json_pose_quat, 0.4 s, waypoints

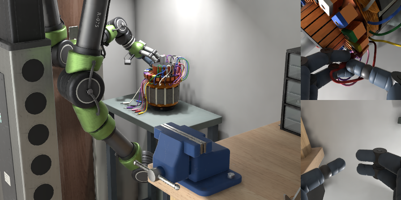R 390 -283 -1, 100 7 0, -7 100 1, 14, tips 0 -16 130, 12 15 131, -12 15 131. L 569 229 162, 44 -78 -45, 45 62 -64, 0, tips 0 2 126, 12 -9 130, -12 0 128. Base. Camera -619 -1353 672, 55 77 -32, 81 -59 -1
{"right": {"position": [0.390, -0.283, -0.001], "rotation": [0.707, -0.021, 0.707, 0.025], "gripper": 0.014, "thumb": [0.000, -0.016, 0.130], "index": [0.012, 0.015, 0.131], "middle": [-0.012, 0.015, 0.131]}, "left": {"position": [0.569, 0.229, 0.162], "rotation": [0.314, 0.110, 0.844, -0.421], "gripper": 0.000, "thumb": [0.000, 0.002, 0.126], "index": [0.012, -0.009, 0.130], "middle": [-0.012, 0.000, 0.128]}, "base": [0.000, 0.000, 0.000]}

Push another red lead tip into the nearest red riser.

{"right": {"position": [0.391, -0.283, -0.002], "rotation": [0.706, -0.022, 0.707, 0.025], "middle": [-0.012, 0.016, 0.131]}, "left": {"position": [0.568, 0.227, 0.155], "rotation": [0.312, 0.106, 0.846, -0.419], "thumb": [0.000, -0.015, 0.111], "index": [0.012, 0.014, 0.116], "middle": [-0.012, 0.013, 0.118]}}
